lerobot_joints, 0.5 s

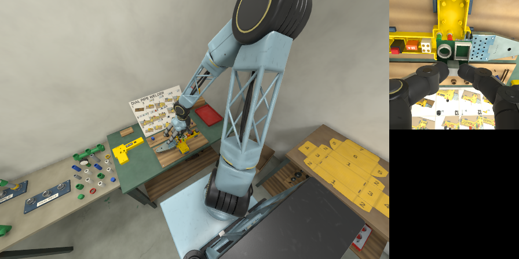R joints 48 24 46 137 -40 18 -62, 539 -33 162, 20 8 -98, -5 100 7, 10, tips 0 -19 175, 30 102 174, 0 14 178, -30 95 176. Torso joints 538. Base. Camera 5 165 874, 55 -32 -77, -51 -86 0
{"j1.pos": 48.4, "j2.pos": 24.3, "j3.pos": 46.5, "j4.pos": 137.1, "j5.pos": -40.1, "j6.pos": 18.5, "j7.pos": -61.5, "grip.pos": 7, "thumb_x.pos": 0.0, "thumb_y.pos": -18.9, "thumb_z.pos": 175.3, "index_x.pos": 30.3, "index_y.pos": 101.5, "index_z.pos": 174.3, "middle_x.pos": 0.0, "middle_y.pos": 14.4, "middle_z.pos": 177.7, "ring_x.pos": -30.3, "ring_y.pos": 95.2, "ring_z.pos": 176.3, "t1.pos": 538.1, "forward.pos": 0.0, "left.pos": 0.0, "turn_left.pos": 0.0}

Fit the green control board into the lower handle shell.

{"j1.pos": 40.7, "j2.pos": 26.1, "j3.pos": 37.2, "j4.pos": 140.4, "j5.pos": -50.1, "j6.pos": 12.2, "j7.pos": -51.9, "grip.pos": 0, "thumb_x.pos": 0.0, "thumb_y.pos": -6.7, "thumb_z.pos": 170.2, "index_x.pos": 30.3, "index_y.pos": 107.5, "index_z.pos": 170.0, "middle_x.pos": 0.0, "middle_y.pos": -5.5, "middle_z.pos": 168.8, "ring_x.pos": -30.3, "ring_y.pos": 95.1, "ring_z.pos": 176.4, "t1.pos": 539.4, "forward.pos": 0.0, "left.pos": 0.0, "turn_left.pos": 0.0}
